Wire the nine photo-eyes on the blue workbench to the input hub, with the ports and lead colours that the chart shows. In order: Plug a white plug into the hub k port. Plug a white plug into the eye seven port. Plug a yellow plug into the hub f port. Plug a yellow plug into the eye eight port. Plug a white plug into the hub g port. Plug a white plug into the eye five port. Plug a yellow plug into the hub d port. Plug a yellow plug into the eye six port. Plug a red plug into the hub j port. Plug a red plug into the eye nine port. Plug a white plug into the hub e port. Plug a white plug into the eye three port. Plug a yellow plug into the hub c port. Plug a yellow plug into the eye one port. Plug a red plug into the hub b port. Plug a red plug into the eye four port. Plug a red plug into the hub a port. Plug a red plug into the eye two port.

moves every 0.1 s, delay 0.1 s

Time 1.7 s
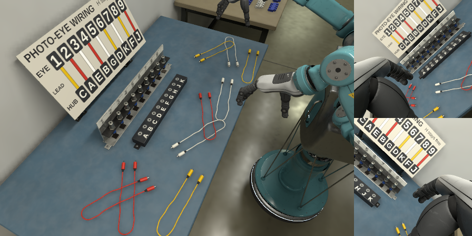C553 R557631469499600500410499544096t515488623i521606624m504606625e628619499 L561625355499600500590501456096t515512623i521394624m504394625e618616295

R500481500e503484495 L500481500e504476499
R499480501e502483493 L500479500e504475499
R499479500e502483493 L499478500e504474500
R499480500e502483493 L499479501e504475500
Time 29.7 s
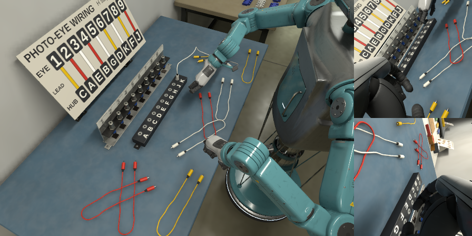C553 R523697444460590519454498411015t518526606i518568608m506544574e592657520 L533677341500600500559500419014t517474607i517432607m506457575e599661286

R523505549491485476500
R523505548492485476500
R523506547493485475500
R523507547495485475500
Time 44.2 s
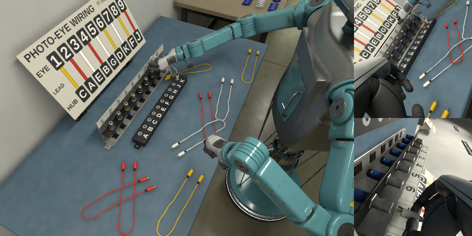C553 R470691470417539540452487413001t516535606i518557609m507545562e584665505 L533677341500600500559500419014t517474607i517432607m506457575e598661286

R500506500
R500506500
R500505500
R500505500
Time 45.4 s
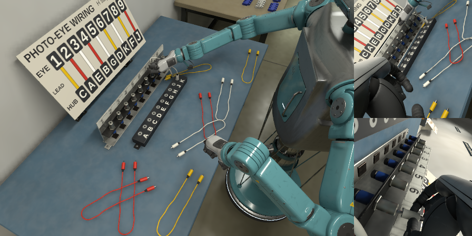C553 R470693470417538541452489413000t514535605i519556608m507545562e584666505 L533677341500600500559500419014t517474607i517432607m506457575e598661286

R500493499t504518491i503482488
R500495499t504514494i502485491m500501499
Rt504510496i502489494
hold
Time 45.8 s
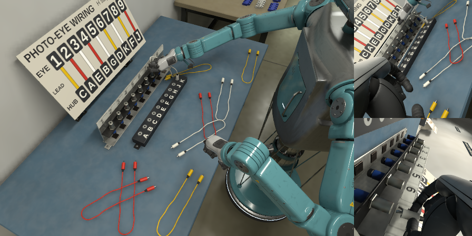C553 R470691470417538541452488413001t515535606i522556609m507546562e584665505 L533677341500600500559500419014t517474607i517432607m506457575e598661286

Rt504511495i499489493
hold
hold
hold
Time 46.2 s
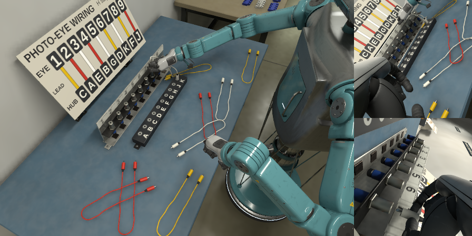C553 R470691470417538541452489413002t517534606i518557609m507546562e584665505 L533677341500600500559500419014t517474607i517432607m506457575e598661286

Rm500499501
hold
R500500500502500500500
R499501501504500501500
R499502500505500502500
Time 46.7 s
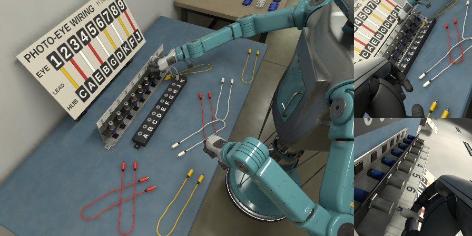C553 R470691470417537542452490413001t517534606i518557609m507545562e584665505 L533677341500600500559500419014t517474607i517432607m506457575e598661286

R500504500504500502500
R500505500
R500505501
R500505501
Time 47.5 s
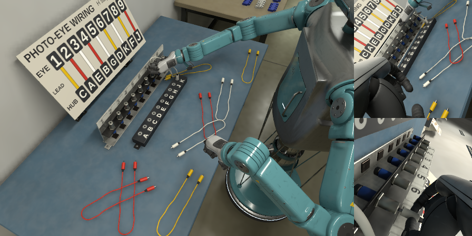C553 R470693470416533543452493412001t517535606i518557609m507545562e584667503 L533677341500600500559500419014t517474607i517432607m506457575e598661286

Rt503519490i504481487
Rt504522487i505478484
R501505501
R501506502
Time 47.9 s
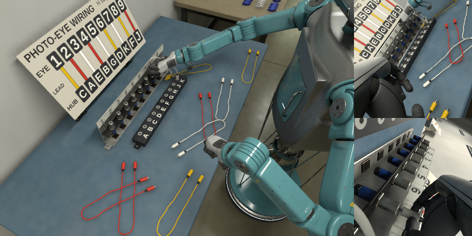C553 R470693470416533543452493412000t517535605i519557609m507545562e585667503 L533677341500600500559500419014t517474607i517432607m506457575e598661286

R501508502t504521488
R501509502
R501510502
R501511503
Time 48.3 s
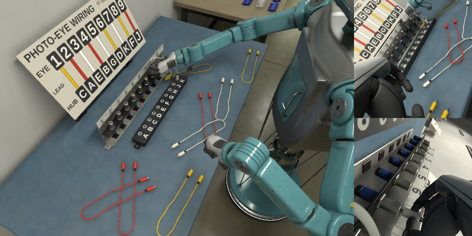C553 R470694470416533543452492412000t516536605i518557609m507545562e585668503 L534677341500600500559500419014t517474607i517432607m506457575e598661286

R501513503501500499500
R501514503
hold
hold
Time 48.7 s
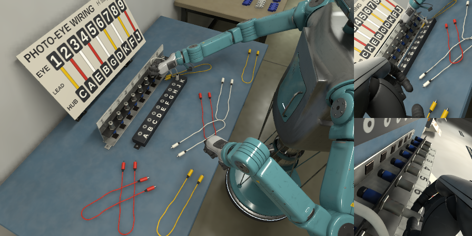C553 R470695470416533543453493412000t515536605i518557609m507545562e585668502 L534677341500600500559500419014t517474607i517432607m506457575e598661286

R501508502
R501505501
R501503501
R501502501
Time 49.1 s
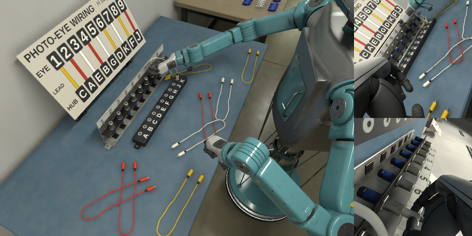C553 R470695470416533543453493412000t516536606i518557609m507545562e585668503 L533677341500600500559500419014t517474607i517432607m506457575e598661286

R501502501
hold
hold
R500500500500500500500
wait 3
Rt503514493i503484490
Rt501503498i501496498
Rt500499500i499500500
Rt500499500i500501500
Rt500498500i500501500
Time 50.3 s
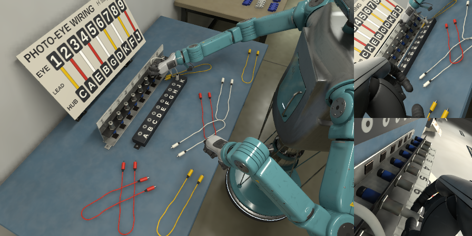C553 R470695470416533543452493412003t517534606i518559610m507545562e585668503 L533677341500600500559500419014t517474607i517432607m506457575e598661286

Rt500498500i500502499
Rt500496501i500502499
Rt500497500i500502499
R501500499i500503500m500500501
R505499498t500501500i499502500m500499505
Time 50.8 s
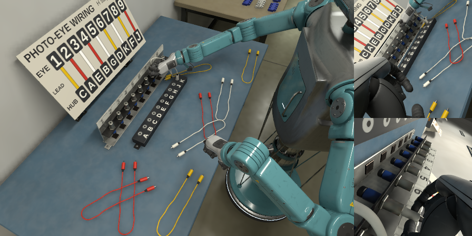C553 R470695470416533543452493412008t517530606i518562609m507545562e585668503 L533677341500600500559500419014t517474607i517432607m506457575e598661286

R511497496t501500500i499503499m500499506
R519493491t501499500m500500506
R526488488t501497500i500503499m500500506
R532484486500501498500t500497500i500503500m500500505
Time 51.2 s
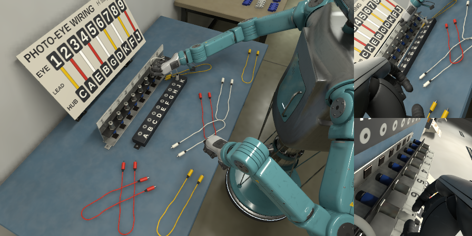C553 R476693467416533543453493412010t517529606i517565608m507544569e589669507 L533677341500600500559500419014t517474607i517432607m506457575e598661286

R534485490498503495500
R532490500495505488500m500500502
R530496510492508482500t500499500i500501500
R529500517489510478500
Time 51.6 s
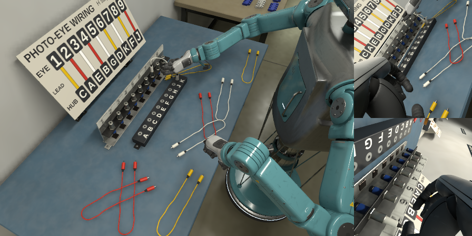C553 R491688465423545545447495415014t517527606i518567608m507544574e592666514 L533677341500600500559500419014t517474607i517432607m506457575e598661286

R529502522487511476500t499496500i499503500
R531503525486511476500
R532504527485512477500t499497500i499503500
R533504529484513478500t500497500i500504500
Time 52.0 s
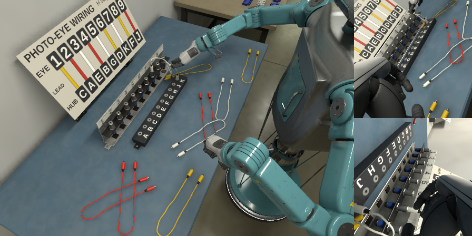C553 R505690474451575544433500425019t517523606i517570608m507544574e596659522 L533677341500600500559500419014t517474607i517432607m506457575e598661286

R534504529483513478500t500497500
R534505530482513479500t499495501i499505500
R534505530481514480500i499503500e525485521
R534506530480514481500t499495502i499505501
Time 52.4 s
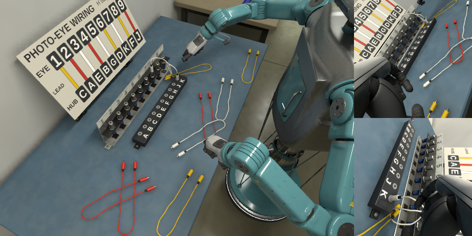C553 R522693486485595528421505439026t516519607i516575608m507544574e606654531 L533677341500600500559500419014t517474607i517432607m506457575e598661286

R531506529481513483500t500497500i500503500
R527505525484511486500t499495504i499506505
R523504520487509489500t499497503i499503503
R519504517489508492500t500495508i500504508
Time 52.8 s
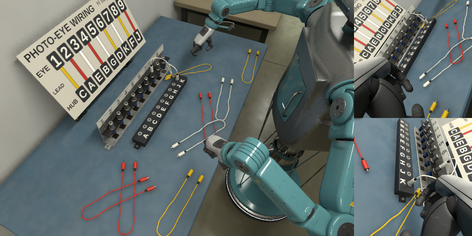C553 R536695496510599503413510451034t515513610i515581611m507544574e618649538 L533677342500600500559500419014t517474607i517432607m506457575e598661286

R517504515491507494500t500497505i500503505
R517504514492506494500t500495508i500505508
R516503515492505494500t500497504i500502504
R516503514491505495500t500495507i500502507
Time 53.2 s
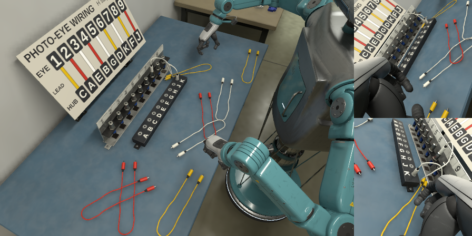C553 R544697502519597488410512459042t515508618i515587620m507544574e625645540 L533677341500600500559500419014t517474607i517432607m506457575e598661286

R515504513492505496500t500498504i500502504
R512503510494504496500t501496504i500504503
R508501506496503497500
hold
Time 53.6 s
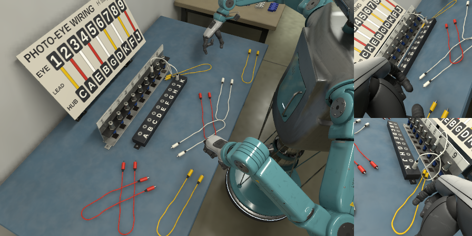C553 R550698507523594476408514463049t516503624i515591625m507544574e630642542 L533677341500600500559500419014t517474607i517432607m506457575e598661286

R501501501t500499500
R500501500t499499500
hold
R500502500
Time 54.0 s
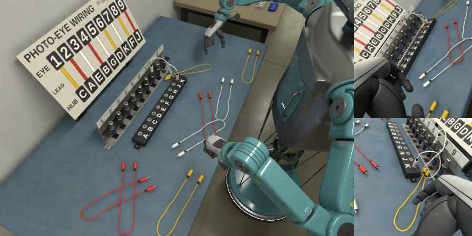C553 R550698507524594475408514464051t515502624i515592625m507544574e630642542 L533677341500600500559500419014t517474607i517432607m506457575e598661286

R500508501501500499500
R501517502501500497500
R502526502502500495500
R502532503502500495500
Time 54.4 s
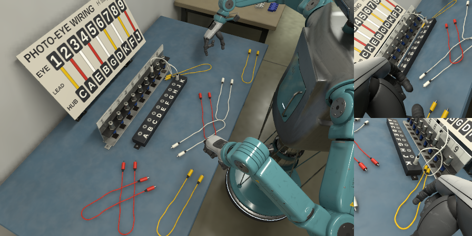C553 R551703508527593476408517464051t515501624i515592625m507544574e629645541 L533677341500600500559500419014t517474607i517432607m506457575e598661286

R502531503502500495500
R501526502
R500520501501500499500
R501514500
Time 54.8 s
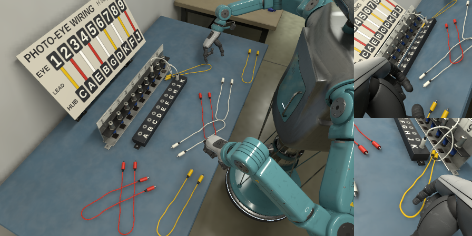C553 R551715509532592478409523464051t515501624i515592625m507544574e626651539 L533677341500600500559500419014t517474607i517432607m506457575e598661286

R502508501
R505504503
R510501505
R515500507
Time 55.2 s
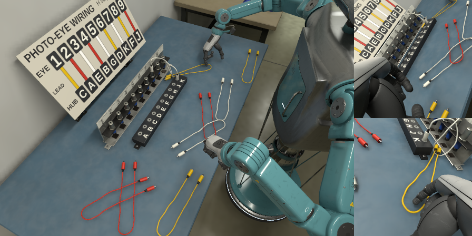C553 R553719510532592479409523465051t515501624i515592625m507544574e628650539 L533677341500600500559500419014t517474607i517432607m506457575e598661286

R518500508
R519500509
R519500509
R519500509
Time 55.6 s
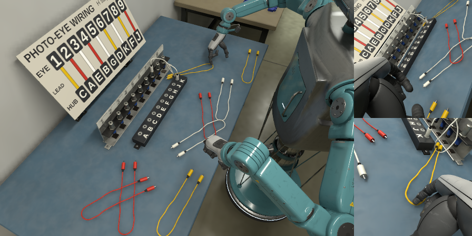C553 R561719513532592479409523465051t515501624i515592625m507544574e634644542 L533677341500600500559500419014t517474607i517432607m506457575e598661286

R519500509
R519500509
R519500509
R517500509
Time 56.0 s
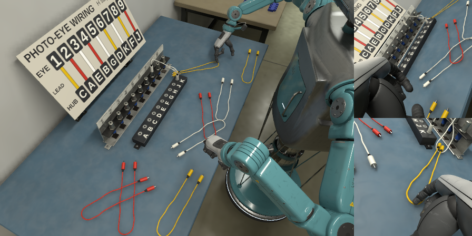C553 R569719517532592479409523465051t515501624i515592625m507544574e639637543 L533677341500600500559500419014t517474607i517432607m506457575e598661286

R513500507
R509501504
Ri500499501
hold
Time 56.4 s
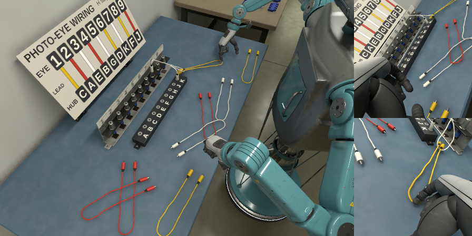C553 R574719520532592479409523465052t515501624i515593625m507544574e641633544 L533677341500600500559500419014t517474607i517432607m506457575e598661286

Ri501498501
R501501500500500499500
hold
R500500500
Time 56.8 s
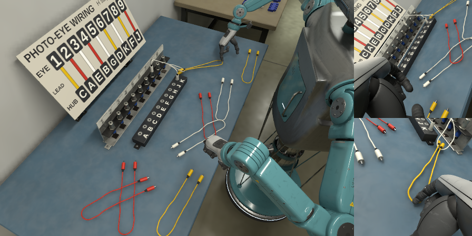C553 R574718520532592478409523465052t515501624i515593626m507544574e641633544 L533677341500600500559500419014t517474607i517432607m506457575e598661286

R498497499i500498500
R494495497
R486495492
R481497489i499501500
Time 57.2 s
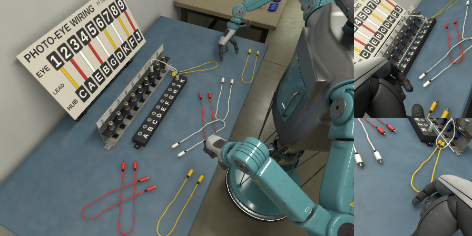C553 R571717518533592478409524465051t515501624i516591626m507544574e640635543 L533677341500600500559500419014t517474607i517432607m506457575e598661286

R482499490
R486500492
R493500495
hold
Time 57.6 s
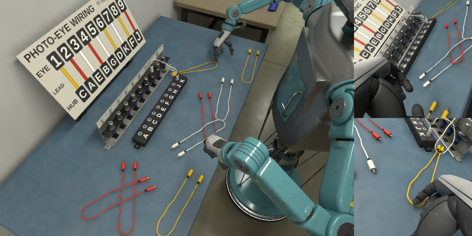C553 R565717515533592478410524465051t515501624i515592626m507544574e637640543 L533677341500600500559500419014t517474607i517432607m506457575e598661286

hold
hold
R496501498
R492501496
R489502494
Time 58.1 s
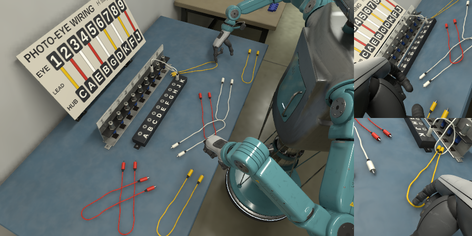C553 R564717514533592478409524465051t515501624i515592626m507544574e636643542 L533677341500600500559500419014t517474607i517432607m506457575e598661286

R488504494
R492505496
R497505498
R502503501
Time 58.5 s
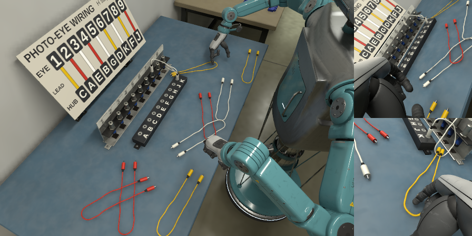C553 R560719512533592478410524465051t515501624i515592626m507544574e633647541 L533677341500600500559500419014t517474607i517432607m506457575e598661286

R506502504
R511501507
R514501509i500500499
R516501510i501499499
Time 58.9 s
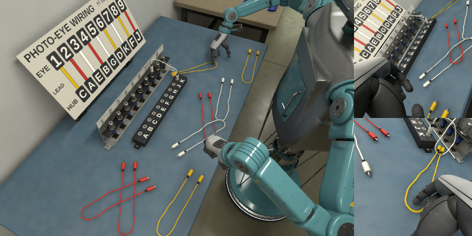C553 R563719514532592478409523465052t515501624i515593626m507544574e636643542 L533677341500600500559500419014t517474607i517432607m506457575e598661286

R516501510
R515501510
R515500510
R516500510
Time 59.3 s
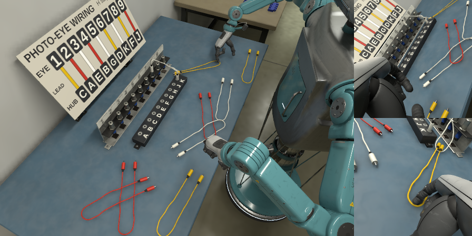C553 R570719518532592478409523465052t515501624i516592625m507544574e640637543 L533677341500600500559500419014t517474607i517432607m506457575e598661286

R515500510i499499501
R515500510
R515500509
R516501510
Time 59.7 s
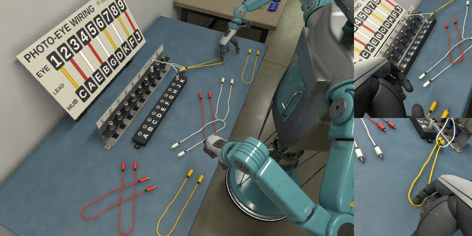C553 R576719523532592478409523465052t515501624i515593625m507544574e642630544 L533677341500600500559500419014t517474607i517432607m506457575e598661286

R515501510i500498500
R512501508i500498500
R509501506
hold
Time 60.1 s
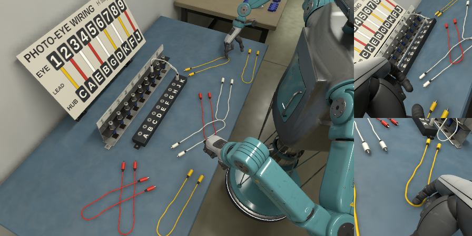C553 R582719526532592478409523465051t515501624i515592625m507544574e644626544 L533677341500600500559500419014t517474607i517432607m506457575e598661286

hold
hold
R504501502
R509500505
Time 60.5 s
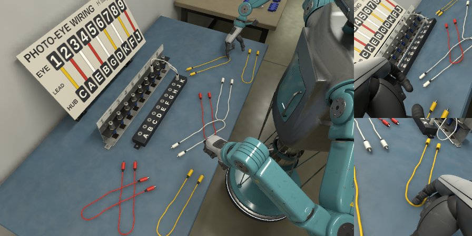C553 R583719527532592478409523465051t515501624i515592625m507544574e644625544 L533677341500600500559500419014t517474607i517432607m506457575e598661286

R515500508
R518500510
R520500511
R519500511i499500500
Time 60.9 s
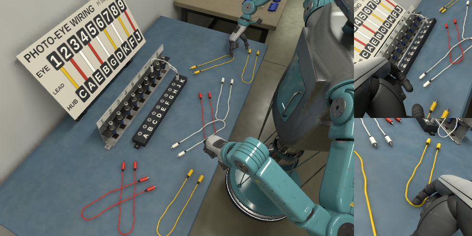C553 R591719531532592478409523465051t515501624i515591626m507544574e645619543 L533677341500600500559500419014t517474607i517432607m506457575e598661286

R515498509i500501500
R510496506i501500500
R504489502t500505500i500495500m500500499
R499482499500501500500t501513500i501487500m500500497
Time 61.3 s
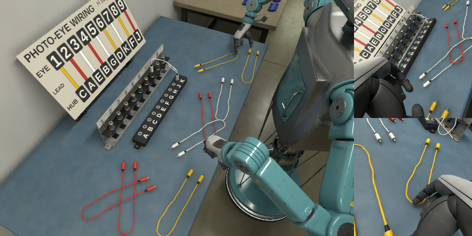C553 R595717533532592478409524465049t515502624i515590626m507544574e647615543 L533677341500600500559500419014t517474607i517432607m506457575e598661286

R494481496499505500500t500502499i500498497m499500500
R489485493497510501500t500500495i500500492
R482492489496517502500t500502497i500501499m500500502
R477499487495523502500t500512499i500490500m500500498
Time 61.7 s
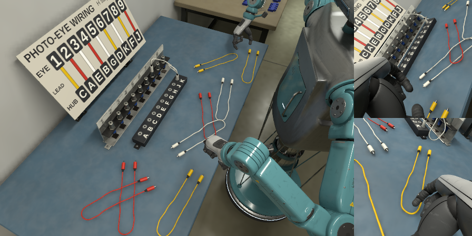C553 R590710530527592471405521478041t515508621i515585621m506544574e648610542 L533677341500600500559500419014t517474607i517432607m506457575e598661286

R476502485495525503500t500499498i500498493m500500501
R475502484495525504500t500497494i500501492m500500501e500505501
R475503484496525505500t500496493i500503492e498506501
R475503484496525505500t499502492i500498493
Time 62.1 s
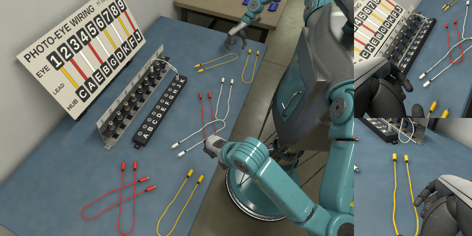C553 R579711523509590458402516514038t516510616i516582614m506544574e647612542 L533677341500600500559500419014t517474607i517432607m506457575e598661286

R478501484496523505500t500504492i500496493
R480501485497520505500t500505493i500497496
R479502485498520505500t501504495i501496499
R477503484498523506500t501504498e466500500
